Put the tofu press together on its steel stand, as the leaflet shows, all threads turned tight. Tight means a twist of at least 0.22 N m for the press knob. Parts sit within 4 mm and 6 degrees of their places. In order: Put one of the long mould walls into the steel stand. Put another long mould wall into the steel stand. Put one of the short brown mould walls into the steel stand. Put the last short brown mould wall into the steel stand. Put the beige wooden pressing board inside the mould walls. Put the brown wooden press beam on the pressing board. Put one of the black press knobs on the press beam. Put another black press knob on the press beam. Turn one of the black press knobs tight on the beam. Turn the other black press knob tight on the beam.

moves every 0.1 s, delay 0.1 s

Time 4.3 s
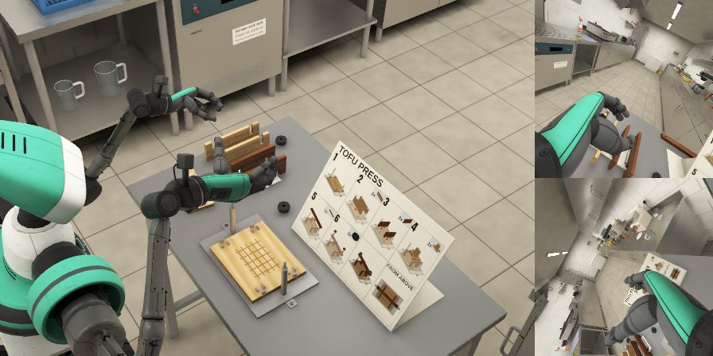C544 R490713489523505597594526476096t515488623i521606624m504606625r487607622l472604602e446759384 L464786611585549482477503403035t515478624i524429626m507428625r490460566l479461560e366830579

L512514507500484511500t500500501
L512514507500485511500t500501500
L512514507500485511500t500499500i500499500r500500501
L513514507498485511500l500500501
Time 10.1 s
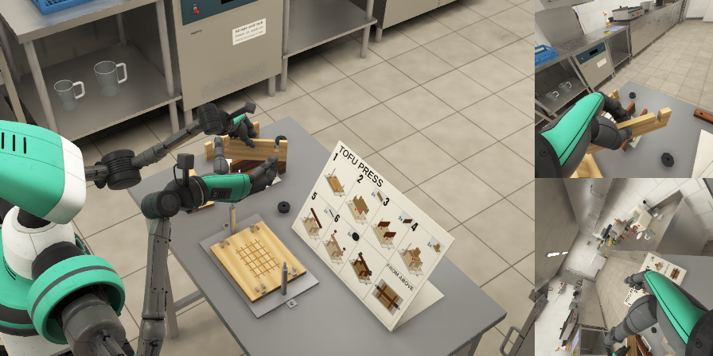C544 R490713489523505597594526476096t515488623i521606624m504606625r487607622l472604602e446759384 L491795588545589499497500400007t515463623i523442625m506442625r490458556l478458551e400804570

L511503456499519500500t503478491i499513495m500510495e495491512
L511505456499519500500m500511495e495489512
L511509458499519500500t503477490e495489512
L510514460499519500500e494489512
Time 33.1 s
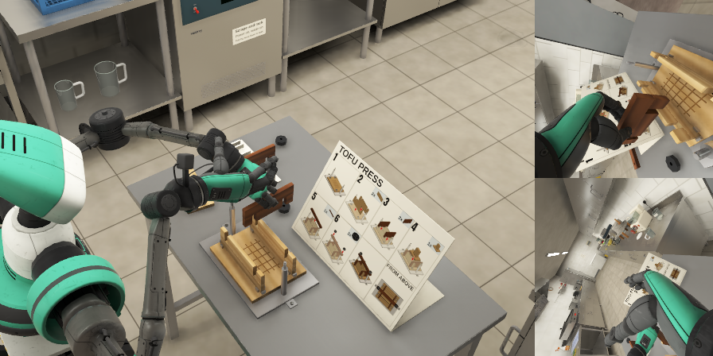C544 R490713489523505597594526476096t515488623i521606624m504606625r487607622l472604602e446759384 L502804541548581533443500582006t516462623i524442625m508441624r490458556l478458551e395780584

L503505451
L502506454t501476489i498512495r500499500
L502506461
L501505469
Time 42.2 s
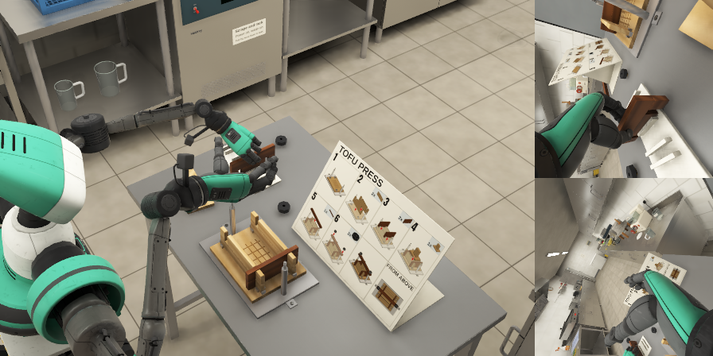C544 R490713489523505597594526476096t515488623i521606624m504606625r487607622l472604602e446759384 L490832615548581533443500582011t515466625i524440625m507441626r490460566l478461559e376794596

Lt503474489i498512495m499512494r500500497l501500497
L500498500t504469485i497515494m499515492
L499492500t503471486m499515492r500500497
L499483499i498515494m499516492r500500497l501500498
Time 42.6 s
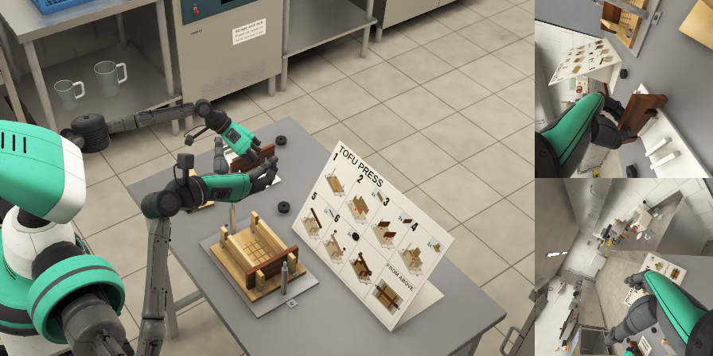C544 R490713489523505597594526476096t515488623i521606624m504606625r487607622l472604602e446759384 L490832615548581533443500582006t515463623i523442625m506442625r490460563l479461556e376794596

L499474496t503472487l501499498
L499467491t503474488i498514495m498515493r500500497l500499498
L499463482t502476489i497512495m498514493r500500497l500500498
L498462473t502478491i497511496m499513494l500500498e495482506
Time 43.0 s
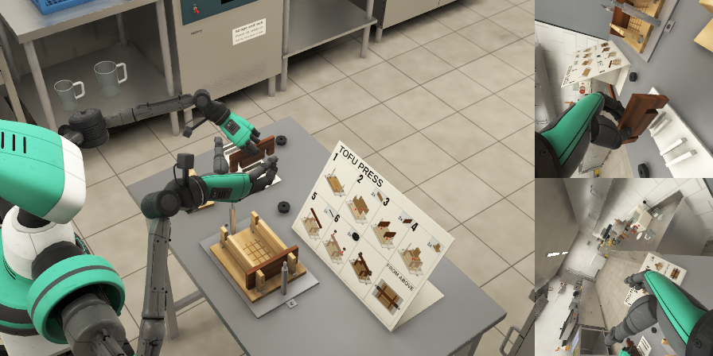C544 R490713489523505597594526476096t515488623i521606624m504606625r487607622l472604602e446759384 L490821613548581534443500582006t515463624i524442625m506442625r490460560l479460554e375790597

L497464464t502480492i498511496m500511495r500499498l500499498
L497467458t501481493i499510496
L497471454t501483493i499509496m499510495r499499499l500499499
L497474453t501483494i499509497r499499499l500499499
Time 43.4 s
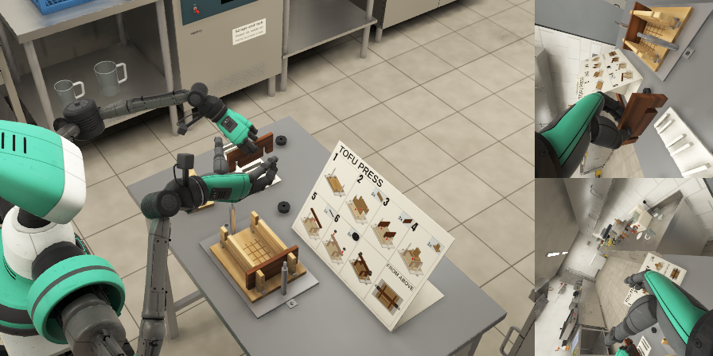C544 R490713489523505597594526476096t515488623i521606624m504606625r487607622l472604602e446759384 L489806597548581534443500582007t515464624i524442625m506442625r491459558l479459552e373784599

L497478452t501483494
L497481450t501480492i498510497m498511495r500499499
L496485449r500499499e507488497
L496489448t501481492i498509496m499510495r500498499e508488496
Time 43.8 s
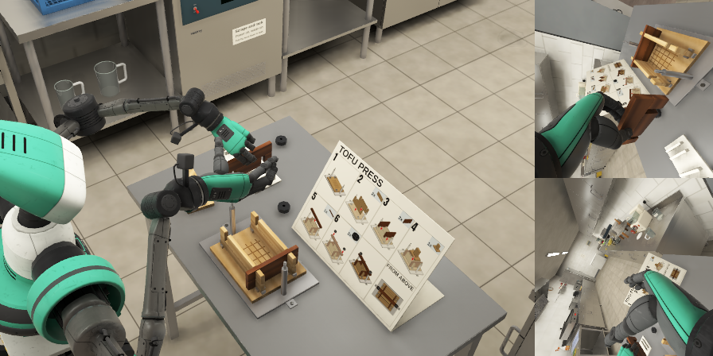C544 R490713489523505597594526476096t515488623i521606624m504606625r487607622l472604602e446759384 L487797576548581534443500582007t515464624i524442625m506442625r490459557l478458551e374780599

L497493448t501481493
L497497448
L496503451499501501500t501480492i498510496m499511495
L497508455t502478491
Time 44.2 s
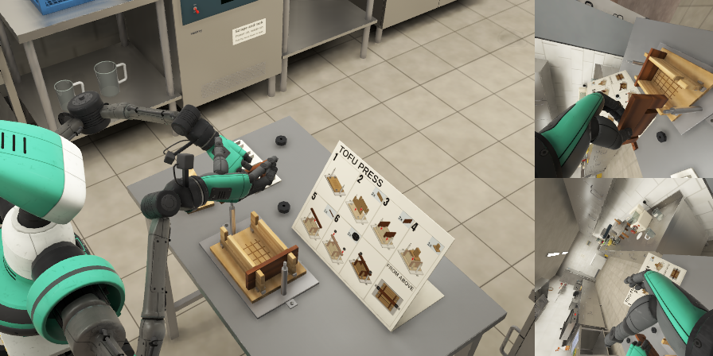C544 R490713489523505597594526476096t515488623i521606624m504606625r487607622l472604602e446759384 L486795553548581533443500582007t515464624i523442625m507443625r490457556l478458551e378776597

L498515465
L498520476i499511496
L498521487t502477491m499512494
L499520495e500505500
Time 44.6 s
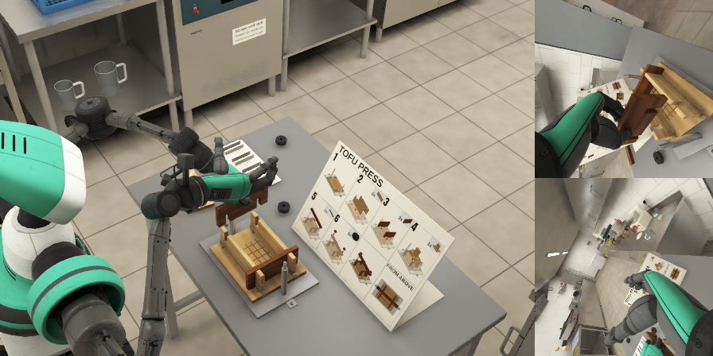C544 R490713489523505597594526476096t515488623i521606624m504606625r487607622l472604602e446759384 L485802540548581533443500582007t515464624i524442625m506442625r490457556l478458551e383777594

L500514499t501478491
L500507500
Lt501480492i498510496m500511495
L499500500
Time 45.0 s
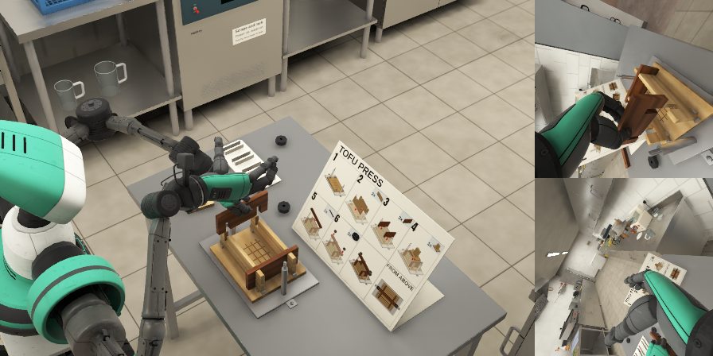C544 R490713489523505597594526476096t515488623i521606624m504606625r487607622l472604602e446759384 L485807539548581533443500582007t515464624i524442625m505442625r490457556l478458551e383779594

hold
Lt501481493
L500501500i498509497m499510495
L501506500500501499500t501482493
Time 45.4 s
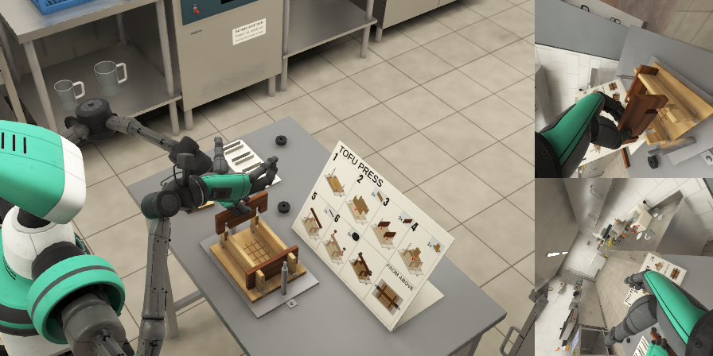C544 R490713489523505597594526476096t515488623i521606624m504606625r487607622l472604602e446759384 L485807539548581532444500583007t515464624i524442625m506442625r490457556l478458551e383779594

L501512500500502498500
L500517500
L500519500500501499500
L500518500
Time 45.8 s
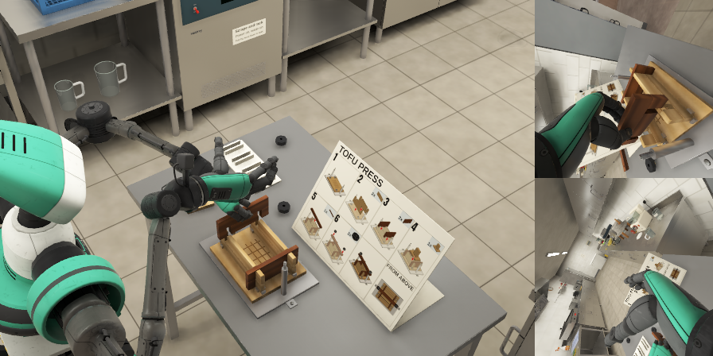C544 R490713489523505597594526476096t515488623i521606624m504606625r487607622l472604602e446759384 L485813539550581531445501584007t515464624i524442625m506442625r490457556l478458551e382782594

L499515500
L499512500
L500508500
L500506500
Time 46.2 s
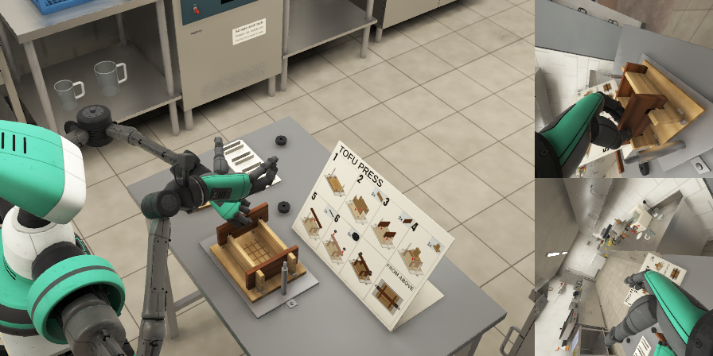C544 R490713489523505597594526476096t515488623i521606624m504606625r487607622l472604602e446759384 L485820540550580531445502584007t515464624i524442625m506442625r490457556l478458551e382786594

L500505499
L500505500
L500505500
hold
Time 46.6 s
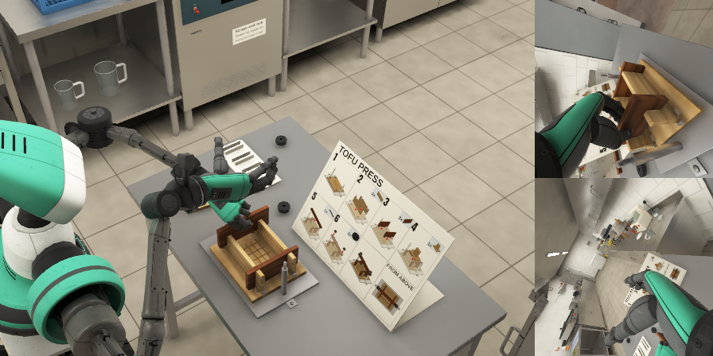C544 R490713489523505597594526476096t515488623i521606624m504606625r487607622l472604602e446759384 L485822540550580531445502584007t515464624i524442625m506442625r490457556l478458551e382787594

hold
hold
L499507500
L499514500
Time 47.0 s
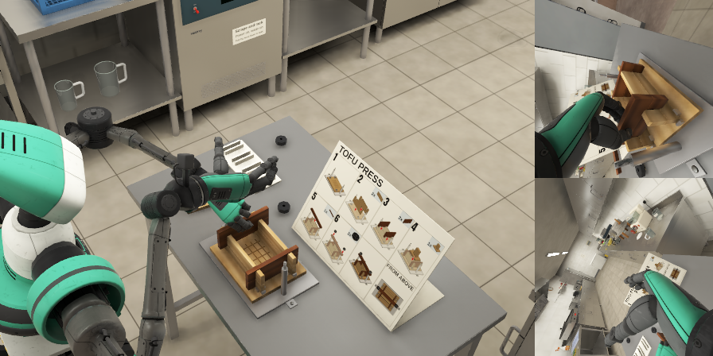C544 R490713489523505597594526476096t515488623i521606624m504606625r487607622l472604602e446759384 L485823540551580531445502584007t515464624i524442625m506442625r490457556l478458551e381787594

L499517500
L500514500
L500508500
hold
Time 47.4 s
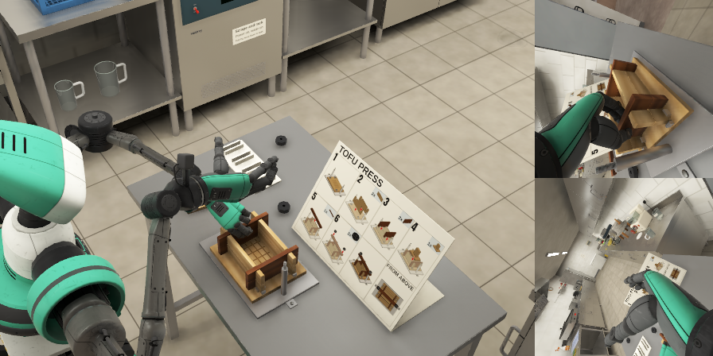C544 R490713489523505597594526476096t515488623i521606624m504606625r487607622l472604602e446759384 L485829540550580531445502584007t515464624i524442625m506442625r490457556l478458551e381791594

Lt500481493i498510496m500510495
hold
L500501500t500486495i499508497m500508496
L500500500t500495498i500502499m500503499
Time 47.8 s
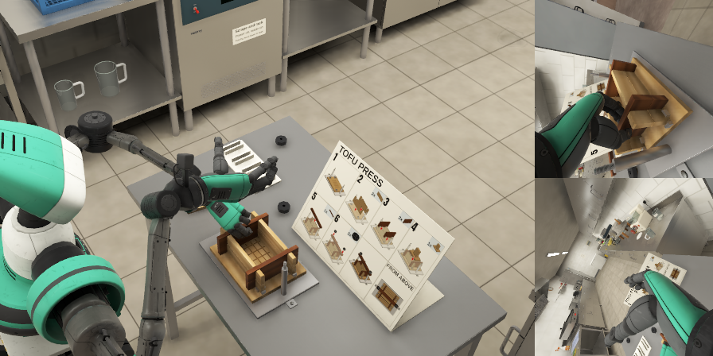C544 R490713489523505597594526476096t515488623i521606624m504606625r487607622l472604602e446759384 L485829539551580531445502584007t514464624i523442625m506442625r490457556l478458551e381791594

Lt501500500i500499500m499499500
L500499500t500501500i500498500m499498500
L500497500t500501500i500498500m500498500
L500493500t500502500i500497500m500498500
L499487500t500505500i500494500m500494500r500501501l500501501e501490501
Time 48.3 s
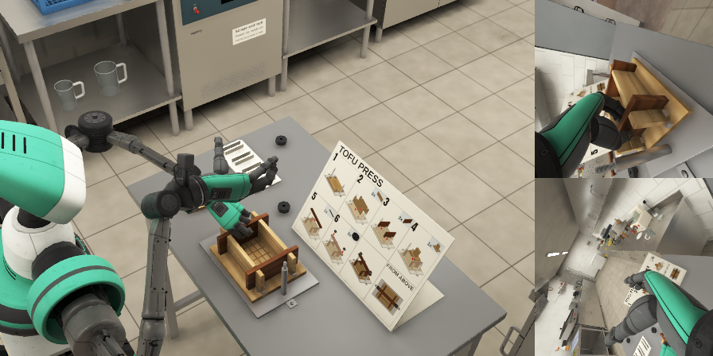C544 R490713489523505597594526476096t515488623i521606624m504606625r487607622l472604602e446759384 L485829539550580531445501584012t514467624i524440625m505440626r490457556l478458551e381791594

L497480501499498501500t501506500m500493500r500500503l500500503
L494475501498496502500r500501504l500501504
L489475502496493504500i500498501m501498500r500502507l501503504
L484477504494491506500l501502505
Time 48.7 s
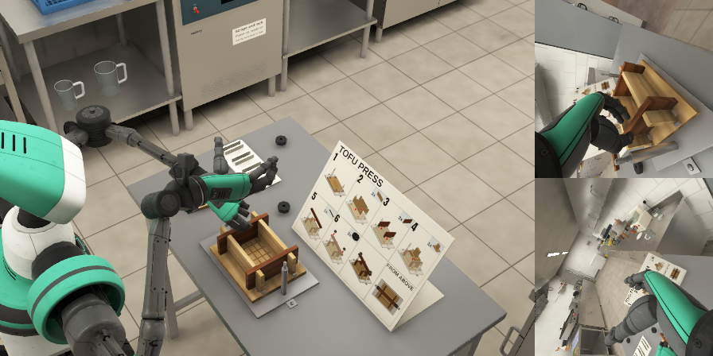C544 R490713489523505597594526476096t515488623i521606624m504606625r487607622l472604602e446759384 L483820540548582532442502582024t515472624i524434625m506433626r490458560l478459554e381786595

L480481505492489507500r500499503
L478484505492487508500r500500502l500500503
L477486505491486508500r500500502
L476487505491485509500
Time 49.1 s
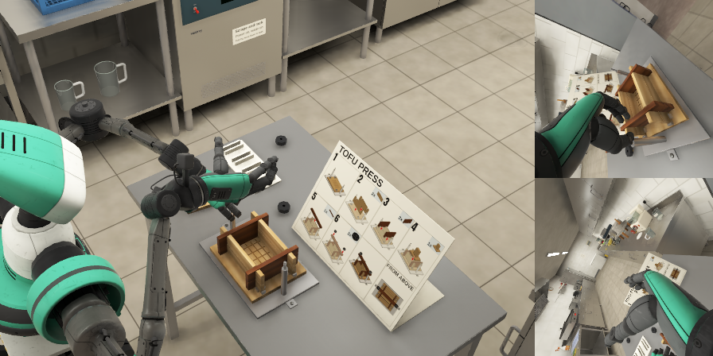C544 R490713489523505597594526476096t515488623i521606624m504606625r487607622l472604602e446759384 L474813542533590529429504570025t515473624i524433626m506433626r490459565l479461559e377783597

L477487506491485509500r500501501
L477488506491486509500
L477489508491486508500
L478490511491486507500e485493506
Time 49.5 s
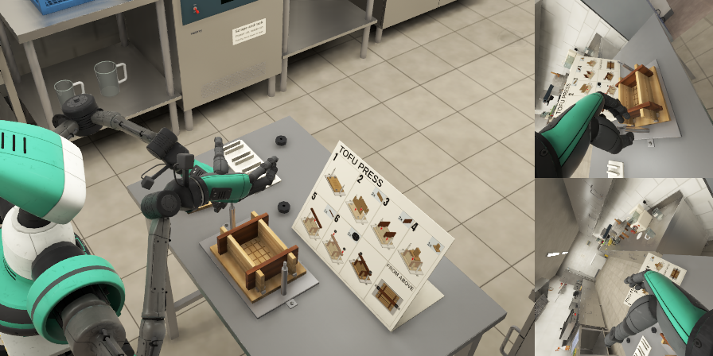C544 R490713489523505597594526476096t515488623i521606624m504606625r487607622l472604602e446759384 L463808544516596521415503552025t515473624i524433626m506433626r490460566l478461559e373780599

L480492514490486507500e482495507
L482495517490486506500e480500507
L482498520489486505500e476502507
L483499523489486504500e473503507
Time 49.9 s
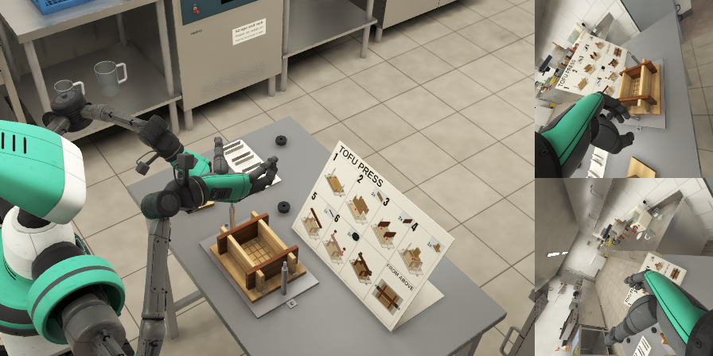C544 R490713489523505597594526476096t515488623i521606624m504606625r487607622l472604602e446759384 L455805550505600508406502533025t515473624i524433626m506433626r490460566l478461559e365779602

L484500524489487503500e471503506
L485501524488487503500
L487502524488486502500
L490505525488485501500
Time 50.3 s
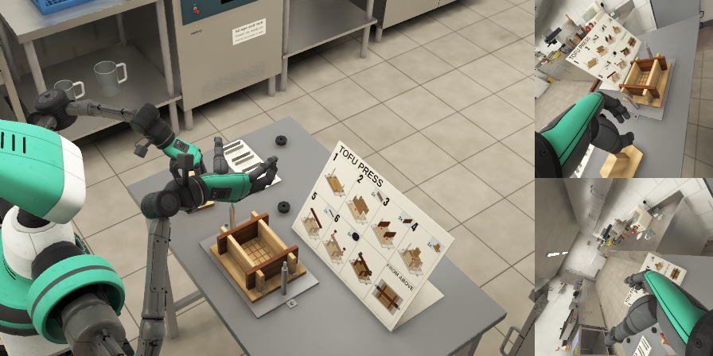C544 R490713489523505597594526476096t515488623i521606624m504606625r487607622l472604602e446759384 L448805559500600491401502513025t515473624i524433626m506433626r490460566l478461559e352780605

L494507526489486499500
L497510527489486499500
L499511528488486498500
L499512528488486498500
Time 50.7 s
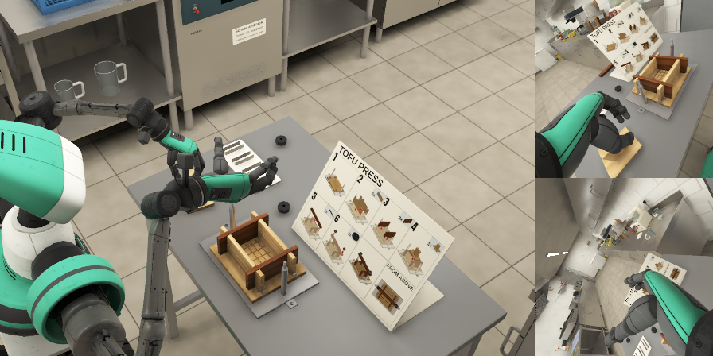C544 R490713489523505597594526476096t515488623i521606624m504606625r487607622l472604602e446759384 L445809570505597474400503491025t515473624i524433626m506433626r490460566l478461559e341783606

L499512527488486498500
L499512526489486498500
L499511525489487498500
L499510523490488498500
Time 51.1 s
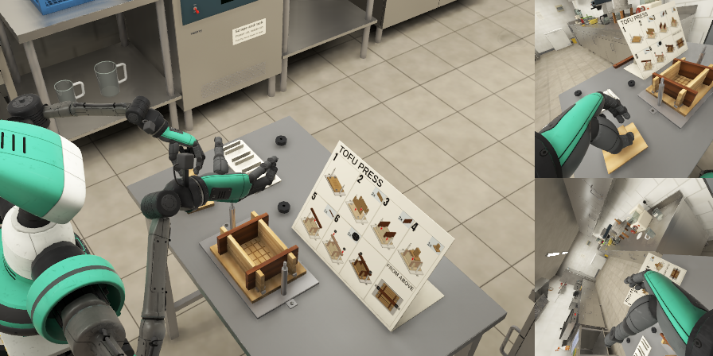C544 R490713489523505597594526476096t515488623i521606624m504606625r487607622l472604602e446759384 L445814581515590460404503471025t515473624i524433626m506433626r490460566l478461559e332785605

L499509520492490498500
L499507514494492499500
L499503508496495500500
hold
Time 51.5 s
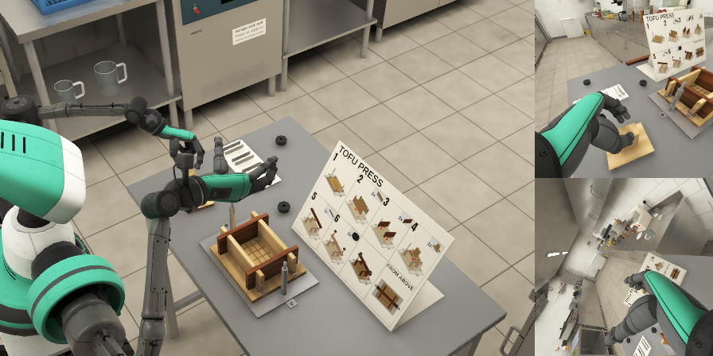C544 R490713489523505597594526476096t515488623i521606624m504606625r487607622l472604602e446759384 L445817589523585452409500458025t515473624i524433626m506433626r490460566l478461559e328786604

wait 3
L500500500
L501500499
hold
hold
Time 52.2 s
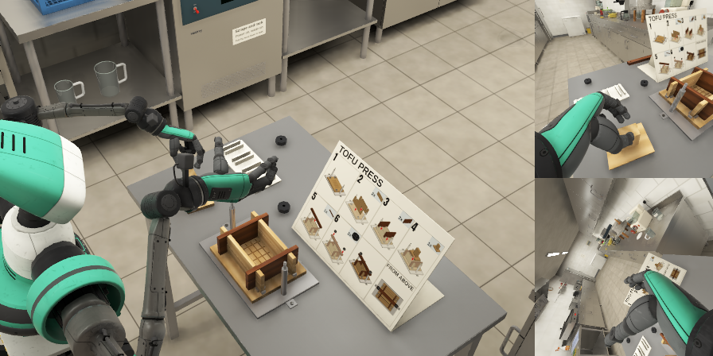C544 R490713489523505597594526476096t515488623i521606624m504606625r487607622l472604602e446759384 L446817589523585452410500457025t515473624i524433626m506433626r490460566l478461559e328786604

hold
L500504500t500506501i500495500m500495500
L500509500500500499500t500511501i500490500m500490500
L500514500t500509500
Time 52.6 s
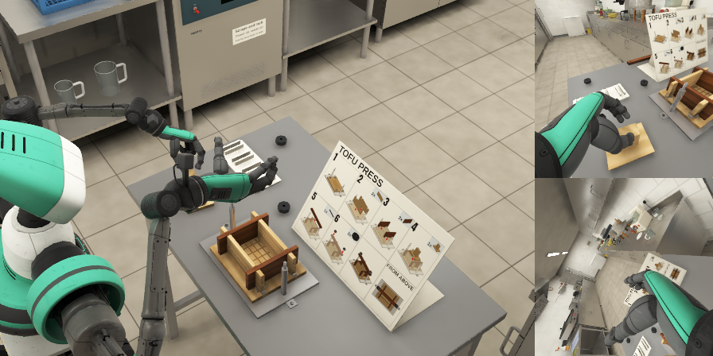C544 R490713489523505597594526476096t515488623i521606624m504606625r487607622l472604602e446759384 L446818589523585452410500457030t515476625i524431626m506431626r490460566l478461559e328786604

L499516500
L500516500
L500515500t500501500
L500513500
